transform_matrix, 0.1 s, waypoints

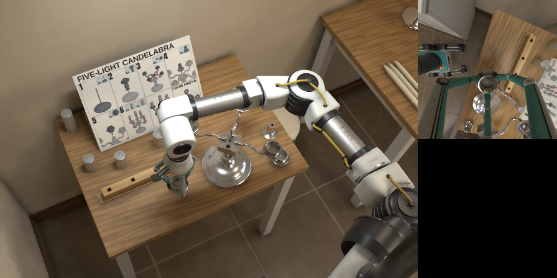R 553 21 217, 3 -1 -100, 86 -51 4, 39, tips 0 -24 198, 24 14 199, -23 14 199. Base. Camera 100 443 1552, 32 -39 -86, -73 -69 4
matrix: 0.511 0.859 0.033 0.553 0.860 -0.511 -0.013 0.021 0.005 0.035 -0.999 0.217; gripper: 0.039; thumb: 0.000 -0.024 0.198; index: 0.024 0.014 0.199; middle: -0.023 0.014 0.199
base: 0.000 0.000 0.000

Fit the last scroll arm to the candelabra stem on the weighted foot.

matrix: 0.646 0.764 0.008 0.521 0.764 -0.645 -0.015 -0.036 -0.006 0.015 -1.000 0.249; gripper: 0.025; thumb: 0.000 -0.005 0.192; index: -0.003 -0.002 0.189; middle: 0.003 -0.002 0.189
